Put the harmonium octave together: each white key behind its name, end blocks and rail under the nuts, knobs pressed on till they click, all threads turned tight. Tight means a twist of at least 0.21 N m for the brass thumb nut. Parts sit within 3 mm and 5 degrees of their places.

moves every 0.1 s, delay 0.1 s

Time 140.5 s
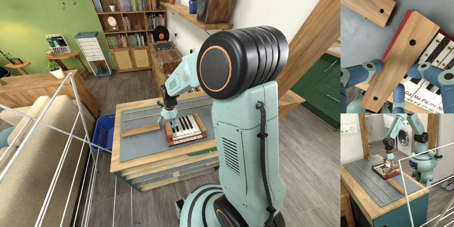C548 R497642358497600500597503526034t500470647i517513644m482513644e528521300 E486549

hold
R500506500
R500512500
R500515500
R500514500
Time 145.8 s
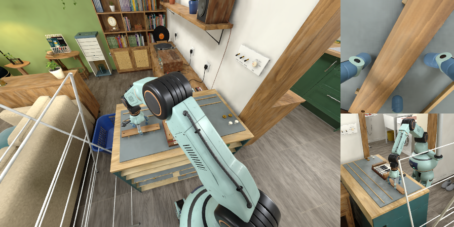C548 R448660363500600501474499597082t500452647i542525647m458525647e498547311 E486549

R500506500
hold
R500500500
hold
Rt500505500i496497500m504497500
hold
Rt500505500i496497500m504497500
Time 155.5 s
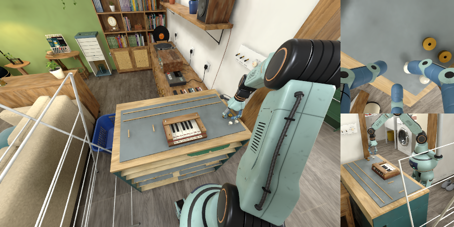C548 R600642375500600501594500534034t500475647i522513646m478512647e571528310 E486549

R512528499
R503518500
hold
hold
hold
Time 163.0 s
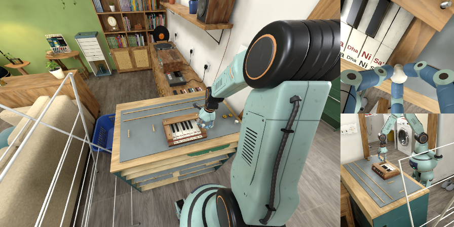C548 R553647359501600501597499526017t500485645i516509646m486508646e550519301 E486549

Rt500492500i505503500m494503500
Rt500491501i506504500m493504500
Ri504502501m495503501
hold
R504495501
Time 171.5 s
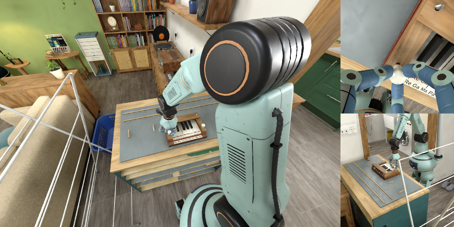C548 R497644345500600501597500526016t500486645i513508645m486509645e528517293 E486549

R500505500
R500503500
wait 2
R500500500
R500501500
R500504500
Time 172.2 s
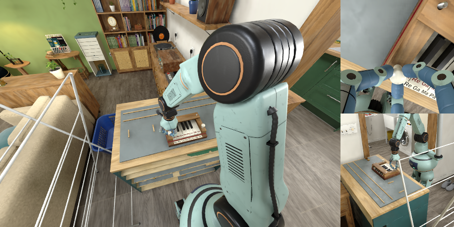C548 R498646345500600501597500526016t500486645i513508645m485509645e527518295 E486549

R500507500
R500509500
R500513500
R501516500499500499500t500532477i462477463m539477464
R501519500
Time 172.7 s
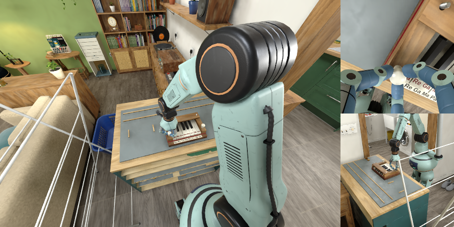C548 R497647345500600502597500526016t500486645i513508645m485509645e527519296 E486549

R501519500
hold
hold
R501513500
R501508500
R501503500
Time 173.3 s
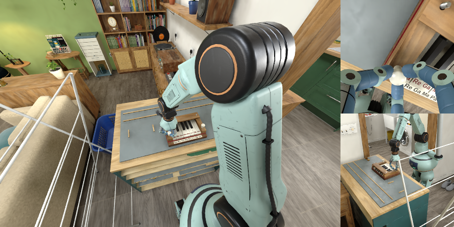C548 R497648345500600501597499526016t500486644i514508644m485509644e526519296 E486549

R501499500
R501498500
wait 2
Rt500518490i477487485m523487485
Rt500501500i499500500m501500500
Rt500498500i502501500m499501500
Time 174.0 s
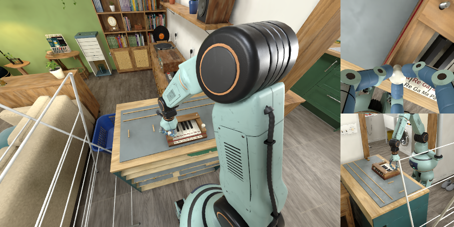C548 R498647345501600501597499526017t500485645i514508645m485509645e527519295 E486549

Rt500496500i503502500m497502500
Rt500494500i505503500m495503500
Rt500492500i506504500m494504500
Rt500494501i505503501m496502501
hold
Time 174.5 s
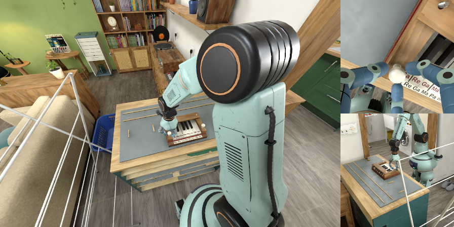C548 R498647345501600501597499526032t500476646i520511646m479512646e527518295 E486549

R503495501
R509484504
R521481509
R536489515
R546497520500495500500
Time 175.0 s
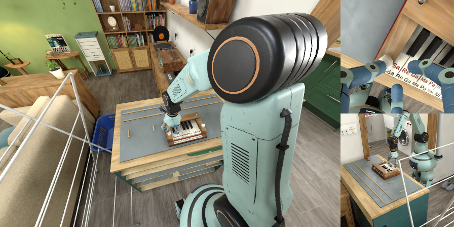C548 R505641348501600501597499526035t500474647i522512647m478513647e531516293 E486549

R548500521500486500500
R549500521500478500500
R548500520500472500500
R548500521500466500500
R549501521500463499500
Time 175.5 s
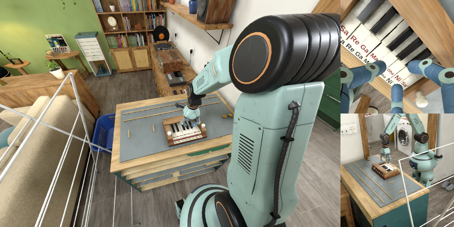C548 R531640360499600501581500559035t500474647i522512647m478513647e541517297 E486549

R548501521500461499500
R546500520500460499500
R546500520500459500500
R545500519500459500500
R545500520501460499500
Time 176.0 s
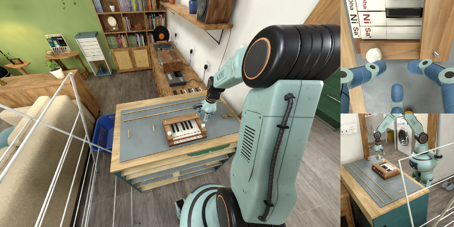C548 R555640370499600500526500596035t500474647i522512647m478513647e551521304 E486549

R546500521501460499500
R547501520501460499500
R548501520501462499500
R549500521501465499500
R548501521500469499500
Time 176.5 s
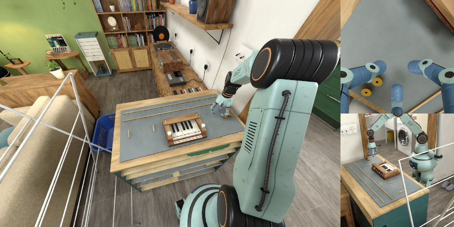C548 R584641382500600501448499585035t500474647i522512647m478513647e563528312 E486549

R544509520500475499500
R538523517501483500500
R526532511501491500500
R512533505
R502525501
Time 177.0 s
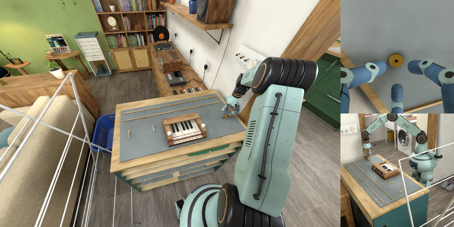C548 R603651391500600501422499563035t500474647i522512647m478513647e575541321 E486549

R499511500
R499502500
hold
hold
R500510501t500499500i501501500m499501500
R501519501
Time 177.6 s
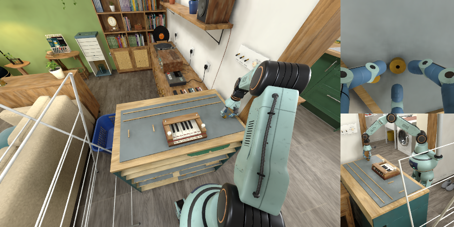C548 R604656391500600501423500563035t500474647i522512647m478513647e576544323 E486549

R501518501i501501500
R500512500
R500506499
R500502500
R500500500
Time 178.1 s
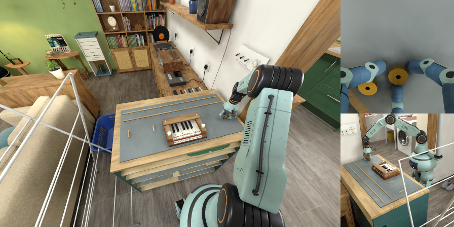C548 R604663391500600501423500563038t500473647i523513647m477513647e577548326 E486549

hold
Rt500505500i496497500m504497500
hold
Rt500505500i496497500m504497500
Rt500505500i495498500m505498500
Rt500505500i495498500m505498500
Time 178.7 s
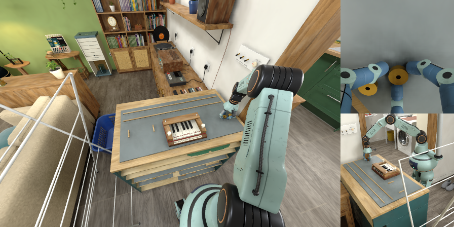C548 R604663391500600501423500563029t500478647i520511647m480511647e577548326 E486549

Rt500505500i499500500m501500500
Rt500502499i496498498m504498498
Rt500505497i491495495m509495495
Rt500509495i486491492m515492492
Rt500510495i485491492m515492492
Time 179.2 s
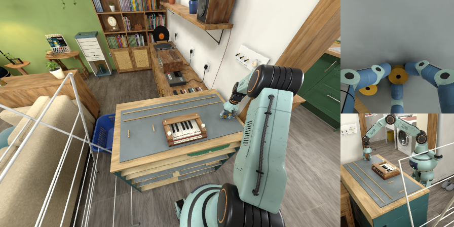C548 R604663391500600501423500563024t500482647i518510647m482510647e577548326 E486549

Ri486492493
hold
hold
R500485500
R500468500500498500500
